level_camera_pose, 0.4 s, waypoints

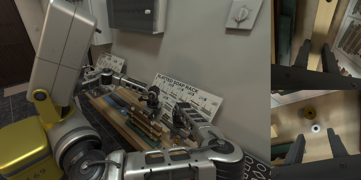R 203 589 454, 0 100 0, 66 0 -75, 44. L 94 605 615, 0 100 0, 75 0 66, 23. Base. Camera 1425, -1 52 85, 100 1 0
R551647363500600500566500425044 L523651404500600500575500566023 B500500500

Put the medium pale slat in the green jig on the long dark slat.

L519616400500600500575500566017
